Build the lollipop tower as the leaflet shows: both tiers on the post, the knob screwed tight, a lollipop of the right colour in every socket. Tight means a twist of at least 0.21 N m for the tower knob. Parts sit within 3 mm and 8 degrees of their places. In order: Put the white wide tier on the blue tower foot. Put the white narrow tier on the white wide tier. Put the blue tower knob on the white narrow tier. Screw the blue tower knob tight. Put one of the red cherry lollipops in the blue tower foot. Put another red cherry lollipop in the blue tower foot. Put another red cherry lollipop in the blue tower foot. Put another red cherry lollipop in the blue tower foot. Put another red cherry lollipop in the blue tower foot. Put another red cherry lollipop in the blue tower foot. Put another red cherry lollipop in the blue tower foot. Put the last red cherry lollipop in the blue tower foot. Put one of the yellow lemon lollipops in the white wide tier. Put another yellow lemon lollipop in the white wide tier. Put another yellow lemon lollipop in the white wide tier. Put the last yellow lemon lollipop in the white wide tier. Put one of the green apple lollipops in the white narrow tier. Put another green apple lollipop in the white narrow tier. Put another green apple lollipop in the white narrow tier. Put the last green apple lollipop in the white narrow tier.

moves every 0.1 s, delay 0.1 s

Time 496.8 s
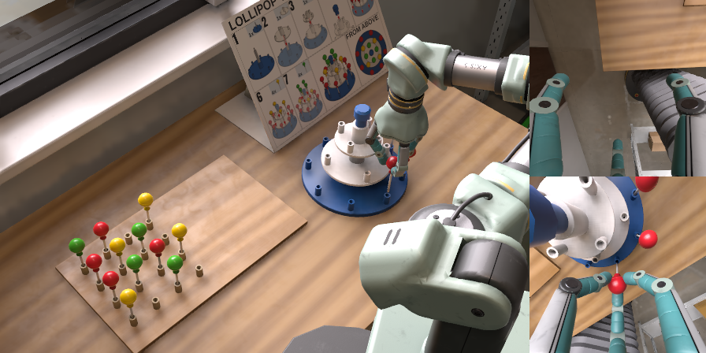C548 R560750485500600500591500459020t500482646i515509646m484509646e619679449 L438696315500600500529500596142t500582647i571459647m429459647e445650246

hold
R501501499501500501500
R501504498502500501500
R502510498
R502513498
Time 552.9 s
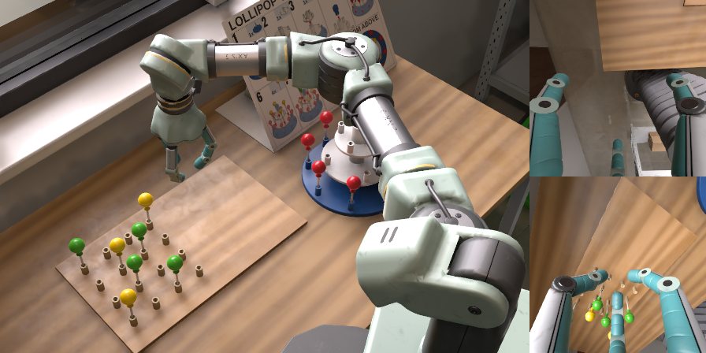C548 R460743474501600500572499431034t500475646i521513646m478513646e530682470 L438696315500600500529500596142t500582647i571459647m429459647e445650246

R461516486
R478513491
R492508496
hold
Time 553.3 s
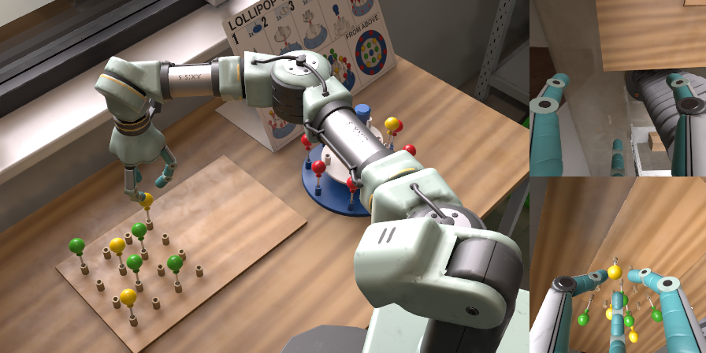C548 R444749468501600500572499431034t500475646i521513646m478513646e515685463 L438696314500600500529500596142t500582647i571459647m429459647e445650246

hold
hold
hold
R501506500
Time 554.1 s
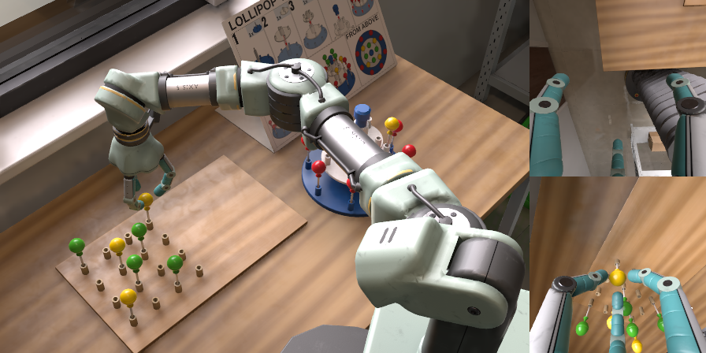C548 R444755468501600500572500431034t500475646i521513646m478513646e514688463 L438696315500600500529500596142t500582647i571459647m429459647e445650246

R501508499t500504500i497498500m503498500
R501504499t500505500i496497500m504498500
R501502499500499501500t500505500m504498500
Rt500505500i496497500m504498500
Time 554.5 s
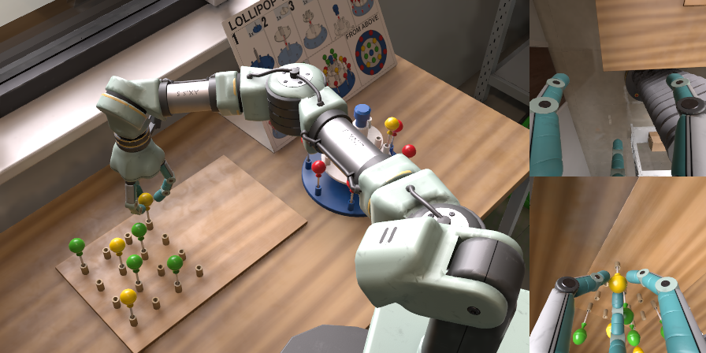C548 R444758469500600500572500431027t500479646i519511646m481511646e514690462 L438696315500600500529500596142t500582647i571459647m429459647e445650246

Rt500504500i496498500m504498500
Ri496498500m504498500
Rt500502499i497498498m503498498
Rt500505497i493496496m507496496
Rt500509496i489494494m511494494
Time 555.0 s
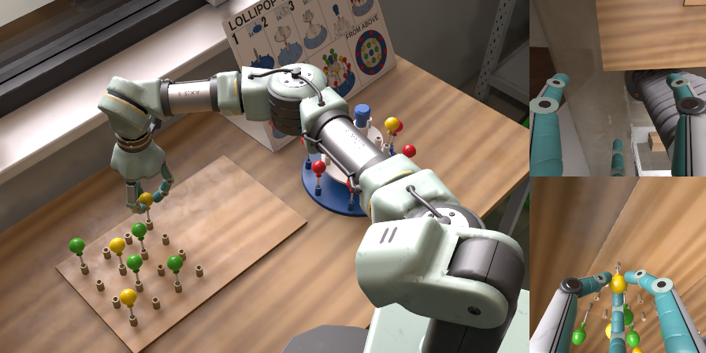C548 R444758469500600500573500431022t500482647i517510647m483510647e514691462 L438696315500600500529500596142t500582647i571459647m429459647e445650246

Rt500508496i490494495
R501491498
R501478498
R506464500
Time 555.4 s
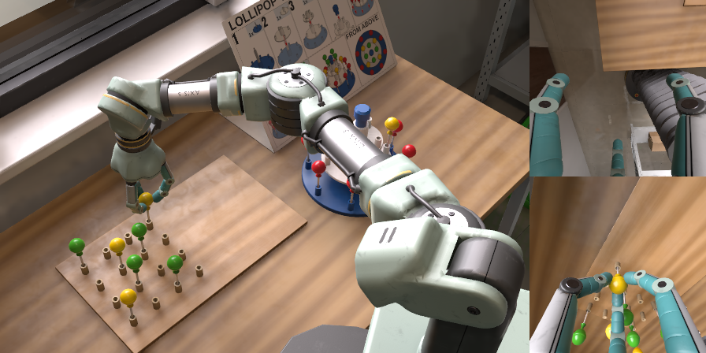C548 R444758469500600500573500431020t500483646i516509646m484510646e514690462 L438696315500600500529500596142t500582647i571459647m429459647e445650246

R515455503500501500500
R530457506500502500500
R546464510500504500500
R559473513500507499500
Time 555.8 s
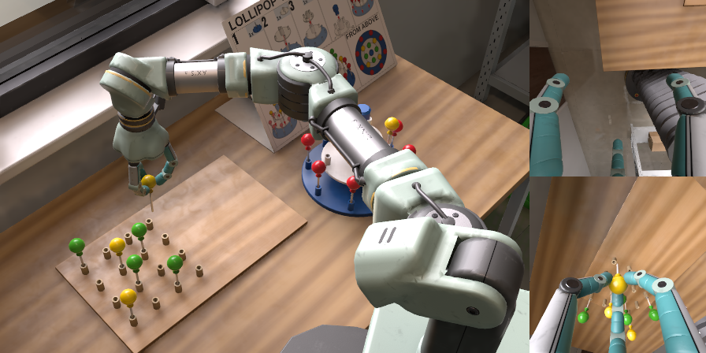C548 R448745470500600500572500430020t500483646i516509646m484510646e519683465 L438696314500600500529500596142t500582647i571459647m429459647e445650246

R565480517500509499500
R566484520500510499500
R565485523500511500500
R564485524500511500500
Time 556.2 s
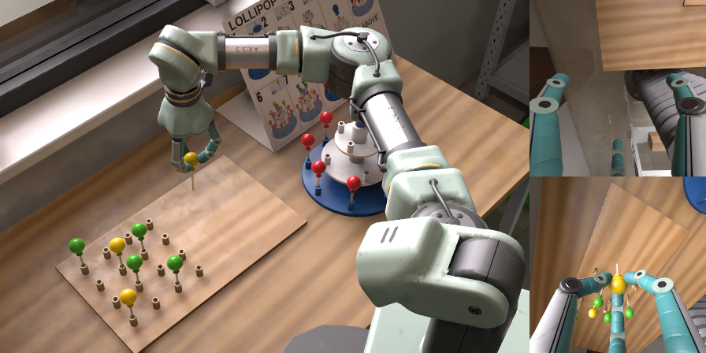C548 R469737476500600500565500424020t500483646i516509646m484510646e540680472 L438696315500600500529500596142t500582647i571459647m429459647e445650246

R564485526499511500500
R564485527499511499500
R563484528500511499500
R562485529500511499500
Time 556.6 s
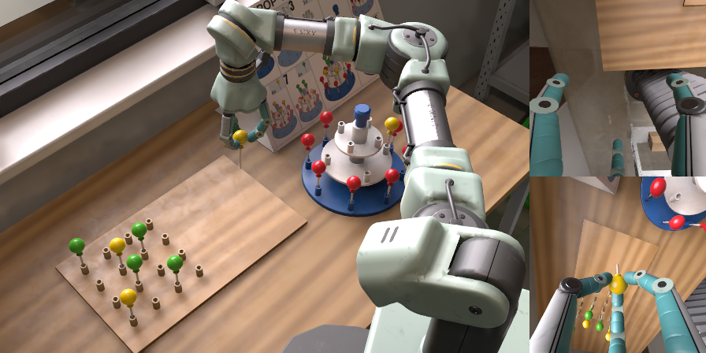C548 R491733486500600500554500416020t500483646i516509646m484510646e561679473 L438696315500600500529500596142t500582647i571459647m429459647e445650246

R562485530500512500500
R561485531500512500500
R561484532500511500500
R559485535501511499500
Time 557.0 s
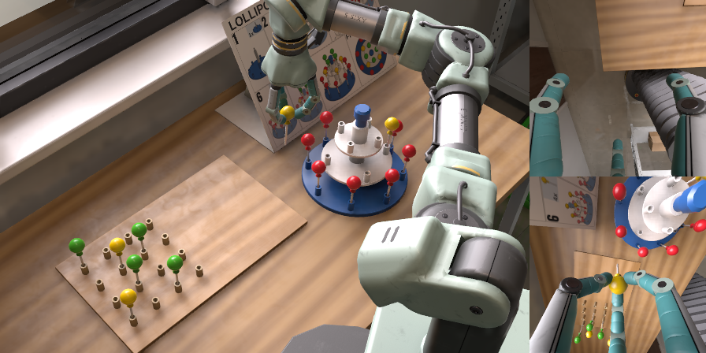C548 R512728498500600499542500409020t500483646i516509646m484510646e577680471 L438696315500600500529500596142t500582647i571459647m429459647e445650246

R558486537500510499500
R553494536500509499500
R546505532500506500500
R535521525e508506497 Le499501502
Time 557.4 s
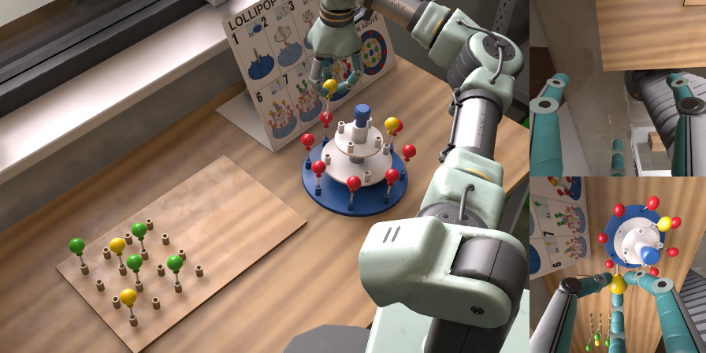C548 R532724511500600499530499405020t500483646i516509646m484510646e586680469 L438696315500600500529500596142t500582647i571459647m429459647e445650246

R523536517 Le501497501
R513538509501501499500
R506529504
R503515500
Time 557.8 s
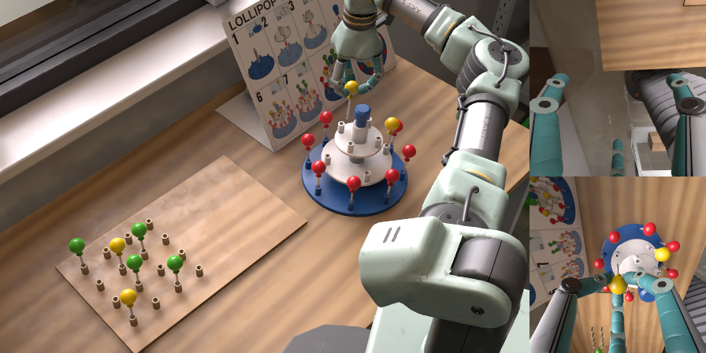C548 R541734519500600499527499404020t500483646i516509646m484510646e589682468 L438696315500600500529500596142t500582647i571459647m429459647e445649246

R501505499
hold
hold
hold
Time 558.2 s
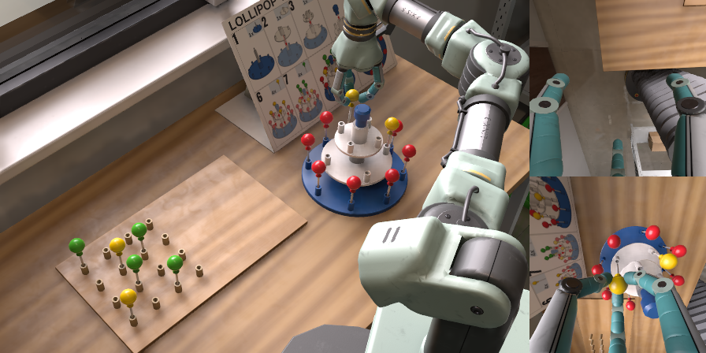C548 R542739520500600500527500404020t500483646i516509646m484510646e589683468 L438696315500600500529500596142t500582647i571459647m429459647e445649245

hold
R500502500500500499500
R500506501500500498500
R500511501
R500514500
R500515499
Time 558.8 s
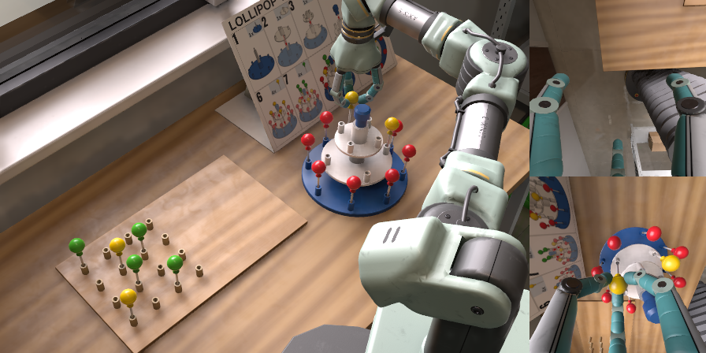C548 R541741520502600500527499404020t500483646i516509646m484510646e588683468 L438696315500600500529500596142t500582647i571459647m429459647e445649246

R501514499t500505498i493495496m508496496
R501509500500500500500t500502499i498498499m503499499
R500504499t500499500i501500500m499500500
R500500499t500498500i502501500m498501500
